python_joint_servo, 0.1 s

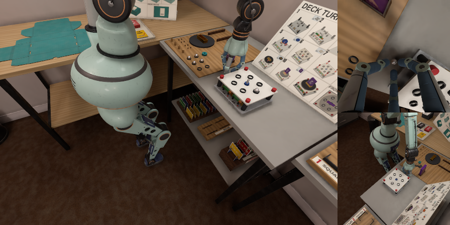R joints 26 30 115 6 26 58, 373 -204 835, 0 -2 -100, 1 -100 2, 23, tips 0 -19 146, 17 10 147, -17 10 147. Torso joints 263. Base. Camera -160 -632 1278, 30 56 -77, 89 -45 2
arm.servo_j([0.459, 0.531, 2.013, 0.103, 0.461, 1.019])
arm.gripper.move(0.023)
arm.move_thumb(0.000, -0.019, 0.146)
arm.move_index(0.017, 0.010, 0.147)
arm.move_middle(-0.017, 0.010, 0.147)
torso.move(0.263)
base.move(0.000, 0.000, 0.000)

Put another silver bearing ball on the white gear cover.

arm.servo_j([0.461, 0.535, 2.016, 0.109, 0.449, 1.015])
arm.move_middle(-0.018, 0.010, 0.147)
